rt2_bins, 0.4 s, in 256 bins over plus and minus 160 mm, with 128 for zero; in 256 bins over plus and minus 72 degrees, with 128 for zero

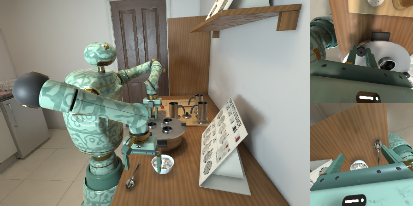R 364 -420 962, 0 0 -100, -99 10 0, 110. L 358 73 947, 0 0 -100, 98 -18 0, 26. Base. Camera 474 -916 1388, -10 94 -33, 99 8 -6

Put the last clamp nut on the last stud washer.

0 128 128 128 128 128 128 0 128 128 128 128 127 43 255 128 128 128
